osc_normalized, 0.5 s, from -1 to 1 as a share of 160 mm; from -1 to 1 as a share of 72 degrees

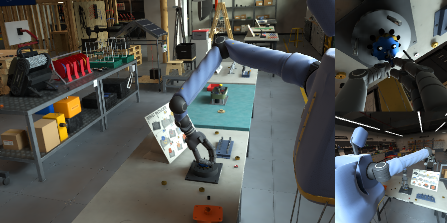R 555 -275 82, -53 -7 -85, -46 -81 36, 1, tips 0 -12 177, 15 14 178, -15 8 177. Base. Camera 282 1134 871, 31 -89 -33, -95 -31 -5

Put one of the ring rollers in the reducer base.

[-0.003, -0.003, -0.037, 0.000, 0.000, 0.000, 0.98, 0.000, -0.030, 0.007, 0.000, 0.051, 0.017, 0.000, 0.010, 0.000, 0.000, 0.000, 0.000]
